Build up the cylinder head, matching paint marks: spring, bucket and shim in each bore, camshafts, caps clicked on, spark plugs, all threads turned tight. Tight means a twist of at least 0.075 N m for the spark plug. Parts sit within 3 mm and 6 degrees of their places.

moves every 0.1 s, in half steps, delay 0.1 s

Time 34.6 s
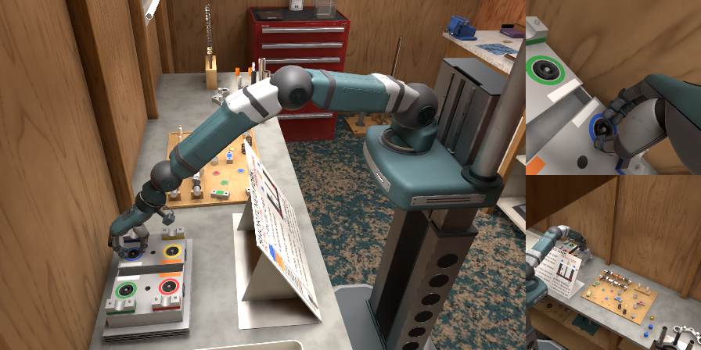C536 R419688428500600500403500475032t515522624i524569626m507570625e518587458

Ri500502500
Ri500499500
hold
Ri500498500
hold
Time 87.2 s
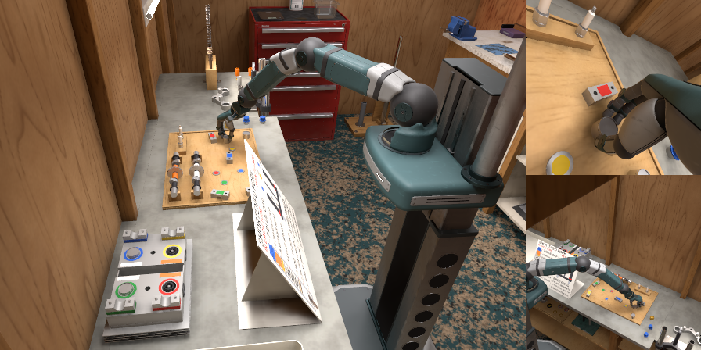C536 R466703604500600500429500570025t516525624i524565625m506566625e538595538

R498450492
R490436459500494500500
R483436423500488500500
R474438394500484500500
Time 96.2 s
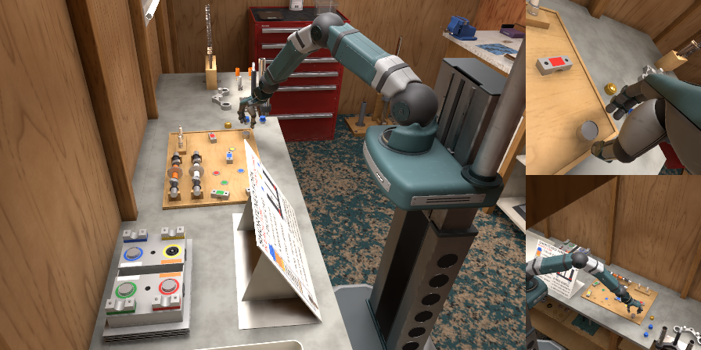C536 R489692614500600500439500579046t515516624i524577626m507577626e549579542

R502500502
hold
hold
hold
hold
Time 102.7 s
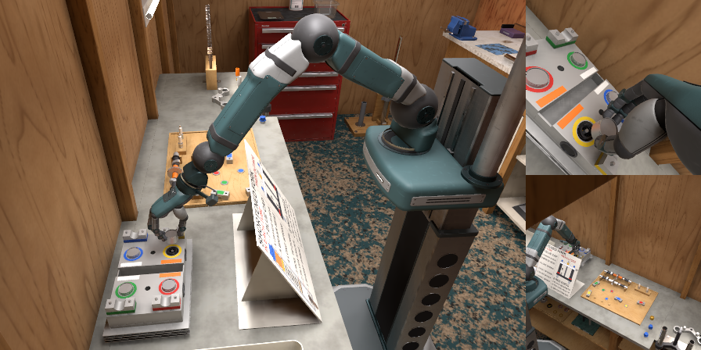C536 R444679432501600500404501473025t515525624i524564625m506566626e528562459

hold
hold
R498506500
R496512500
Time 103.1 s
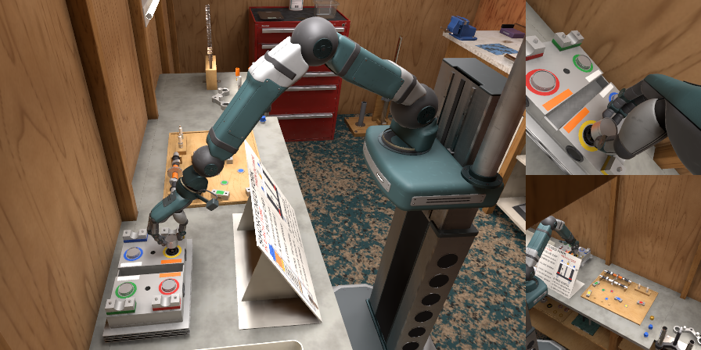C536 R444680431500600500404500473025t515525624i524564625m507566626e528562459

R496516500
R498518500
R500522500
R500522500
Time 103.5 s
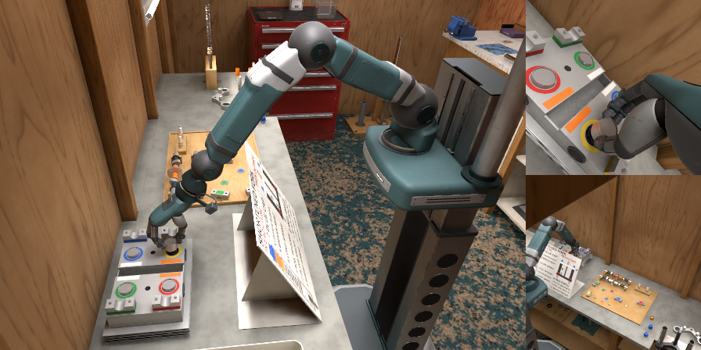C536 R443683431500600500404500473025t515525624i524564625m507566626e526565458

R500522500
R500522502t500507499i499498500m500496499
Rt500502500i500499500m500498500
R500504500t500499500i500501500m500501500
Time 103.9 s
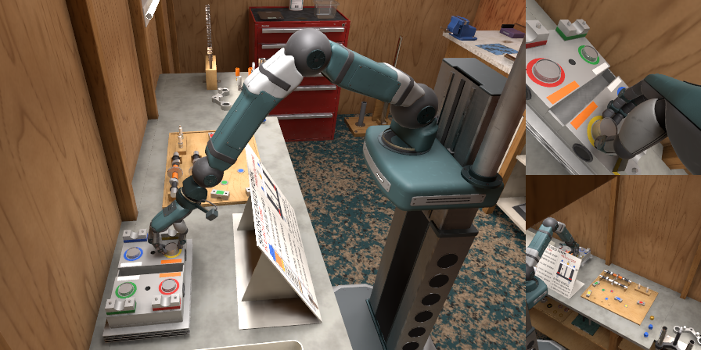C536 R443688431500600500404500473026t515524625i524565625m507566626e525568458

Rt500497500i500503500m500503500
Rt500496500i500505500m500505500
Rt500493500i500509500m500509500
Rt500497500
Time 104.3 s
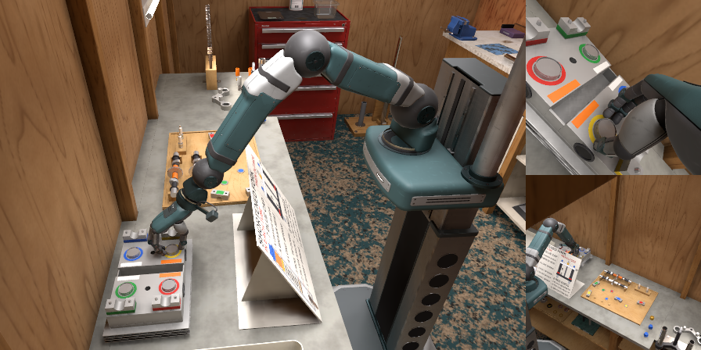C536 R443688431500600500404500473034t515521625i524569625m507570626e525568458

Rm500505499
Rm500501499
hold
Rm500499500
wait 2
R500478500
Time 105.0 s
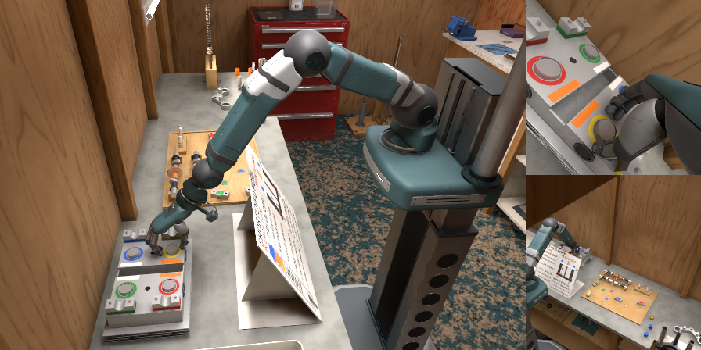C536 R443688431500600500404500473042t515518625i524575625m507575625e525568458

R500454500
R502444500
R502452502
R500472500
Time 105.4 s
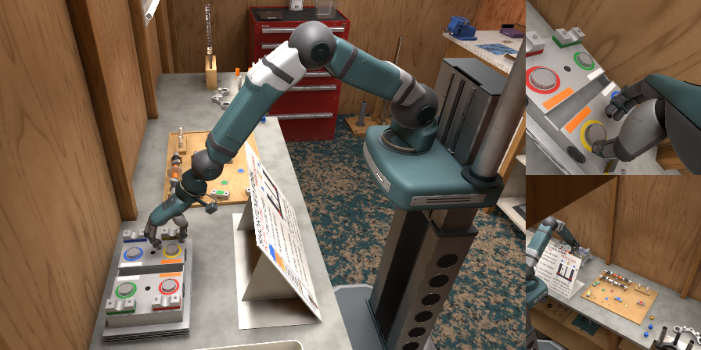C536 R444679431500600500404500473042t515518625i524575625m507575625e529561459

R498490500
hold
hold
hold
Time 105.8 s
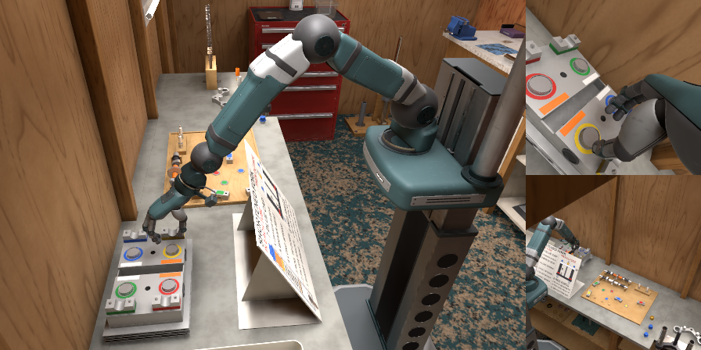C536 R443677431500600500404500473042t515518625i524575625m507575625e529561459

Rt500497500i499505501m499496498
Rt500488501i497515502m498481487
Rt500477500i495523500m499473471
Rt501476499i495520498m501475457
Rt501481497i494516496
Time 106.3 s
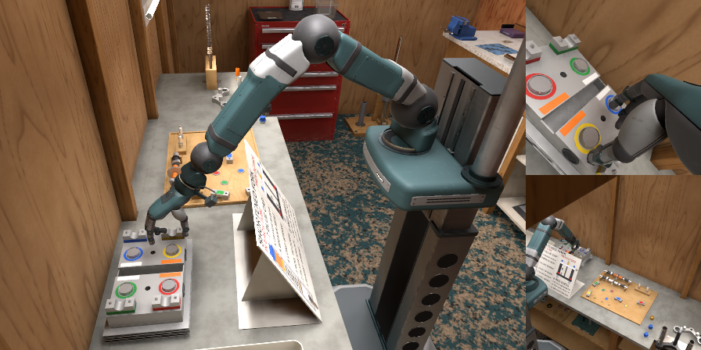C536 R443677431500600500404500473059t515498625i520597626m505547595e529561459

Rt500490498
Rm500499494
Rm500500495
hold
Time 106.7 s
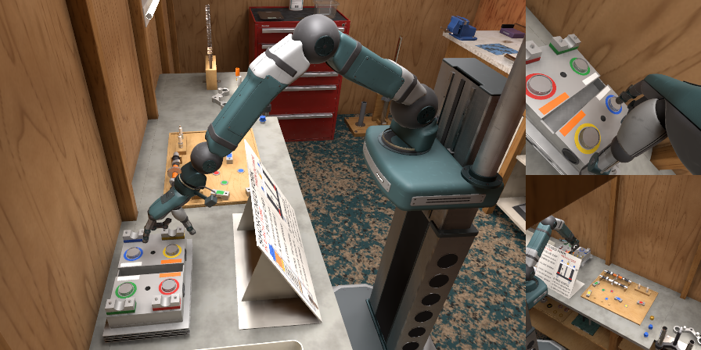C536 R443677431500600500404500473071t515488623i516605623m506543576e529561459

hold
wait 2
R500498504t500502501i500498501
R499490520500504500500t500515501i499482499
R497482544500508500500i499481497
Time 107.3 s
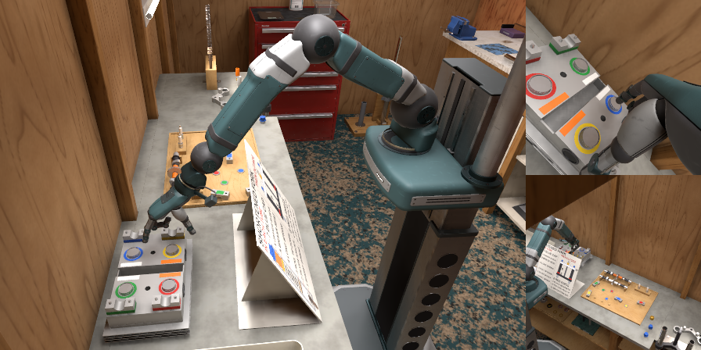C536 R443677431500600500404500473070t515489623i515604624m506543574e529560460

R498474572500512500500i500485493
R500470596500516500500i501487484
R503470614500520500500i501489487
R508472627500522500500t500500497i501492491
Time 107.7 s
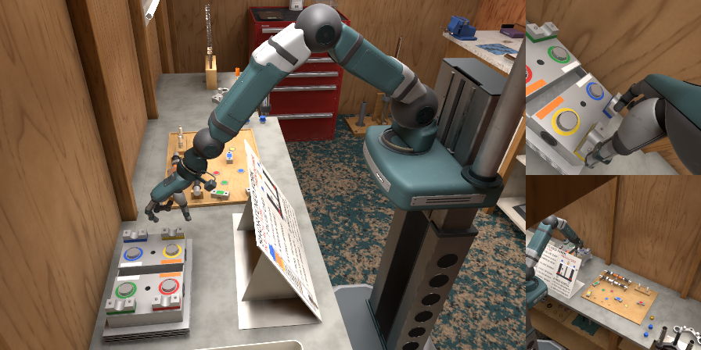C536 R443671448500600500401500483041t515504625i515579612m506543574e532554468

R510476631500524500500t500505494i500498498
R512480633500524500500t501511486i500498500
R516486633500524498500t500511484i500499500
R518490633500524498500t500509488
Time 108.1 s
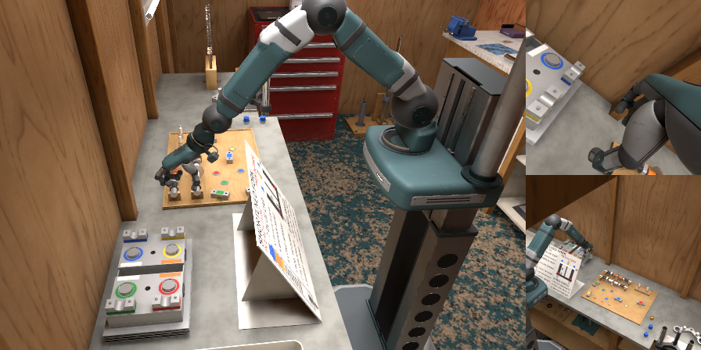C536 R445666475500600500400500501031t516513615i516574608m506543574e535549480

R520494633500524500500t499499501i500498500
R524500634502524500500t500500503i501496499m500500498
R528510632502524500500t500502498i500499500m500501500
R530518628500524500500t501506494i501498499m500500499
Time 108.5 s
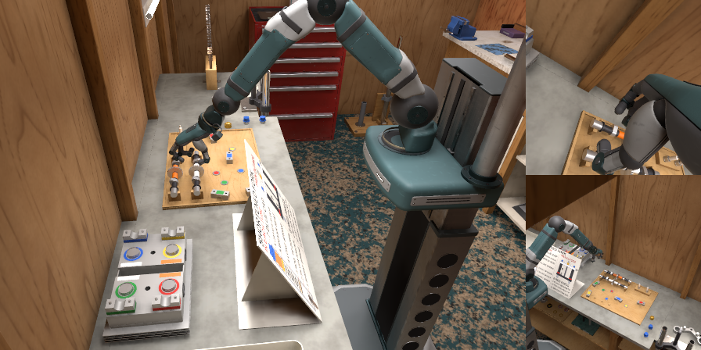C536 R450665502500600500402500519026t516516611i517571607m506543573e538548491

R536534624500524500500t501508495i501496499m500500497
R543550615500522500500t501501499i500502501m500500501
R548570597502520500500t500499500i499504501
R552588573500516500500
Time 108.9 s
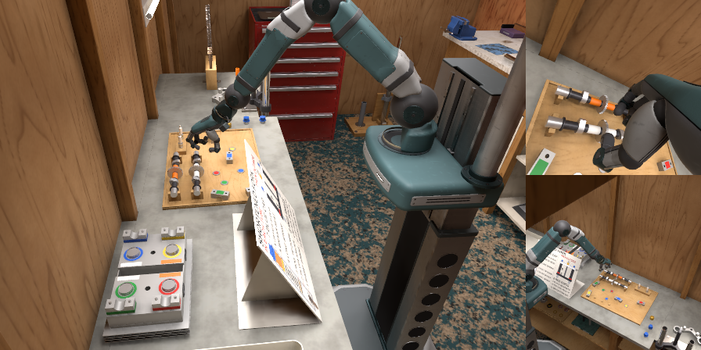C536 R458674527500600500406500535020t517522606i517571607m506543573e536553503

R551598543500510500500
R545594517502506500500
R534576504
R524552499
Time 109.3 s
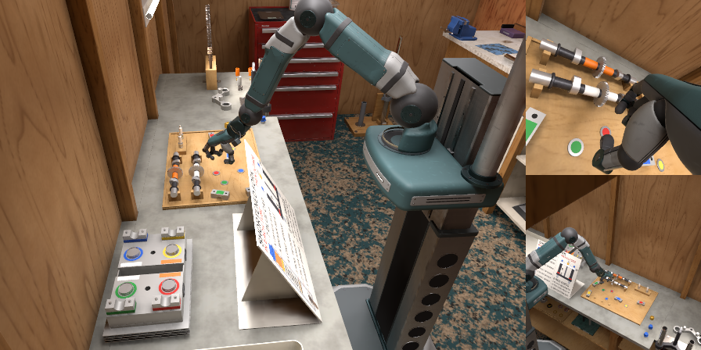C536 R468694534500600500409500542023t516521606i517574608m506544574e531564509

R514528501
hold
hold
hold
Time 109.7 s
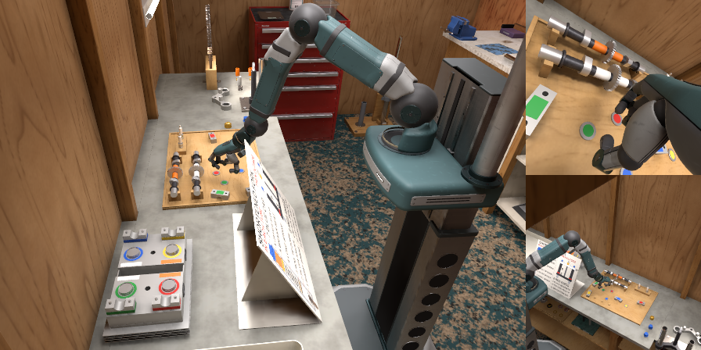C536 R470699534500600500409500542023t516521606i517574608m506544574e530566510

R498516492
R497534484500498500500
R497544484500496500500
R497542488
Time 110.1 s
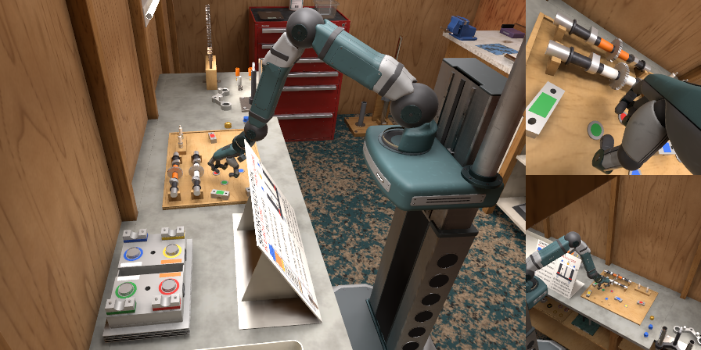C536 R470705532500600500409500541023t516521606i517574608m506544574e528570510

R498536494
R500530496
R500518498
hold
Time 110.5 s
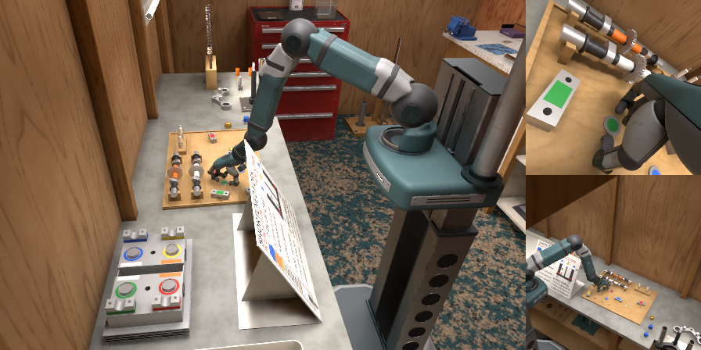C536 R469711531500600500408500540023t516520606i517573607m506544574e525576510

hold
Rt501505500i501496501
hold
Ri501496500
Ri500495500
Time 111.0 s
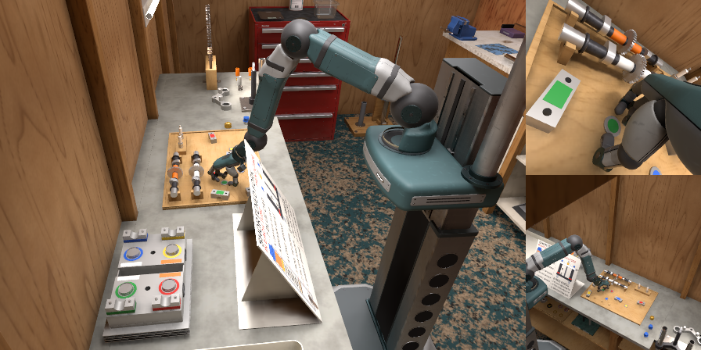C536 R469711531499600500408499540017t517524606i517570607m506544574e525576510

Rt500502500
Ri500496501
Rt500503501i500496501
Rt500503501i500496501
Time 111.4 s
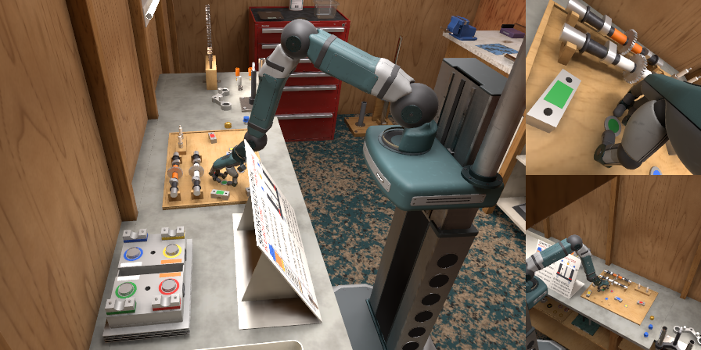C536 R469711531499600500408499540013t517526606i517565607m506544574e525576510

Rt500500499i500499500
Rt500502498i500498498m500500498
R502504500t501504498i501496498m500500497
Rm500500497
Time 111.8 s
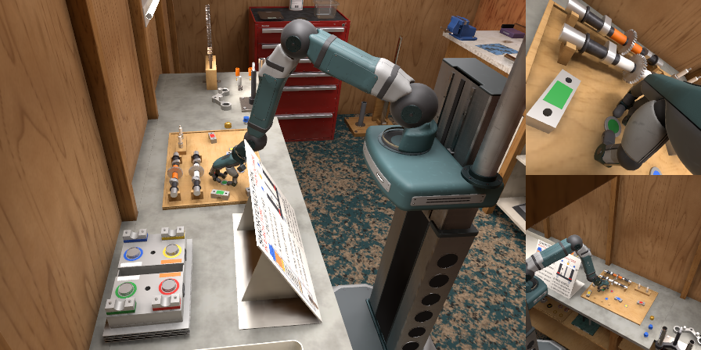C536 R469711531500600500408500540012t517527606i518565607m506544573e525576510

Rm500500497
Rm500500497
Rt499503499m500500497
Rt499502499i500497499m500500497
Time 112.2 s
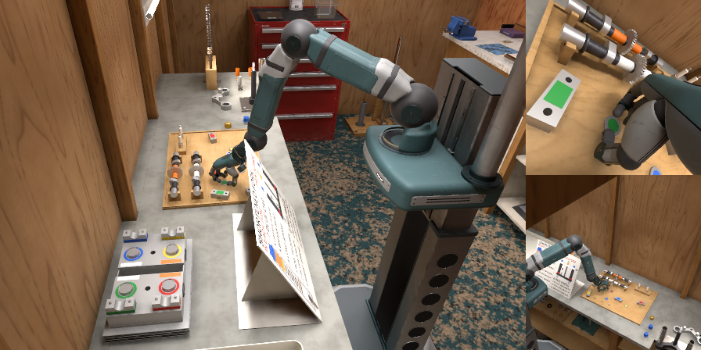C536 R469711531500600500408500540012t518527606i518565607m506544569e525576510

hold
Rt499503498i500495498m500500497
hold
R502500500m500500497
R500488500
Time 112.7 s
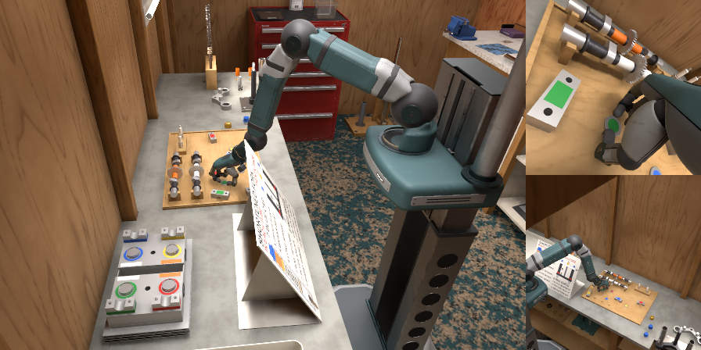C536 R469711531500600500408500540012t518528606i517566607m506544565e525576510

R500472500
R496454500i501495498m500501499
R490440499
R476420499500498498500
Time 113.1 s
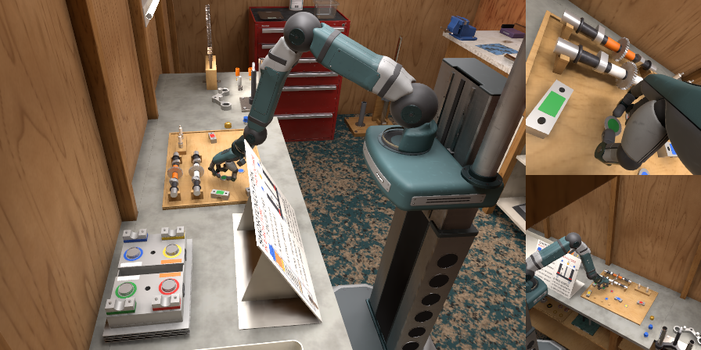C536 R468702531499600500408500540012t518528606i517566608m506545563e528568509

R460402496500496498500
R450388491500494500500
R445382489500494500500
R441382478500492500500
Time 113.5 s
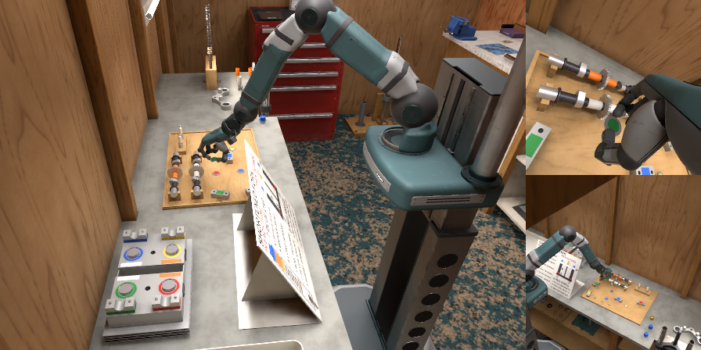C536 R459679529500600500407500536012t518528606i518566608m506545563e535555503

R442386466500490500500
R441394450500488500500
R440402434500486500500
R443418416500484500500
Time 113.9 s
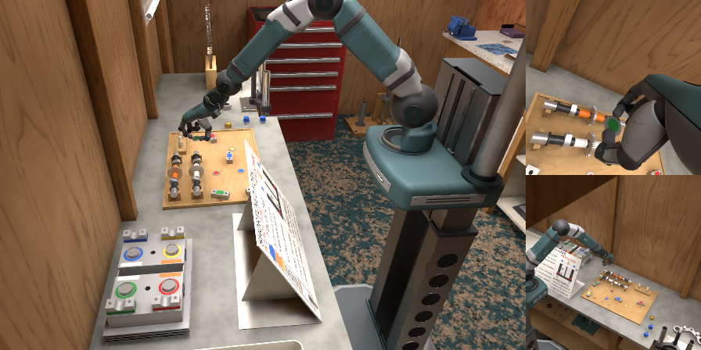C536 R446656519500600500404500528012t517528606i518566608m506545563e540547496

R448434399500480500500
R455458383500478500500
R460478373500478500500
R468500370500478500500
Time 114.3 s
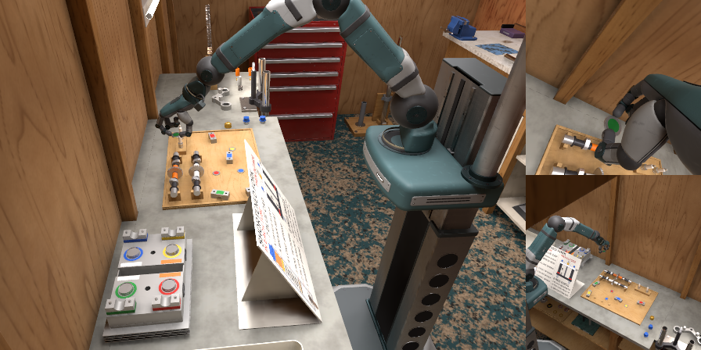C536 R436646496500600500401500513012t517528606i518566608m506545563e539546486

R474516368500478500500
R480530367500478500500
R482536369500478500500
R486544371500480500500
